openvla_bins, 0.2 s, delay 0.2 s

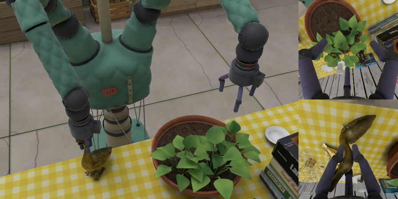R -227 172 1109, 0 72 70, 57 -58 59, 23. L 288 -2 1019, 0 71 70, 95 -21 22, 102. Camera 1092, 0 -71 -70

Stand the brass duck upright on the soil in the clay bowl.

128 107 107 128 128 128 0 128 128 128 128 128 128 255
